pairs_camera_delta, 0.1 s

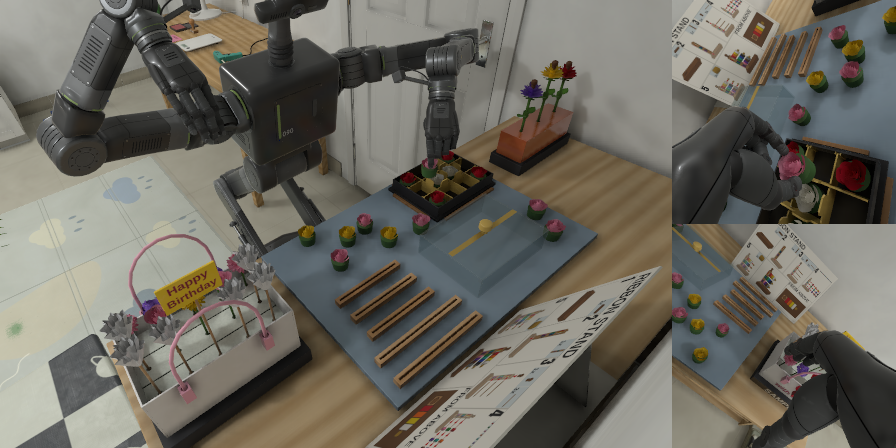R -251 -193 781, 6 74 67, 70 45 -56, 96, tips 15 -12 123, 21 106 124, 4 106 125, -13 107 122, -28 104 102. L 231 -161 1026, 6 74 67, 12 -67 73, 15, tips 15 -26 125, 15 -69 125, 7 -43 70, -10 -41 62, -22 -40 56. Base. Camera 723, -6 -74 -67

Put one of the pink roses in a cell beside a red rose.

R: position x=+0 y=+0 z=+0 thumb thumb_x=+0 thumb_y=+0 thumb_z=+0 index index_x=+0 index_y=+0 index_z=+0 ring ring_x=+0 ring_y=+0 ring_z=+0 | L: position x=+56 y=-6 z=+3 rotation rx=+0.1 ry=+0.2 rz=-0.2 grip=-15 thumb thumb_x=+0 thumb_y=-4 thumb_z=-1 index index_x=+1 index_y=+4 index_z=-1 middle middle_x=+0 middle_y=+0 middle_z=+0 ring ring_x=+0 ring_y=+0 ring_z=+0 little little_x=+0 little_y=+0 little_z=+0 | base forward=+0 left=+0 turn_left=+0.0
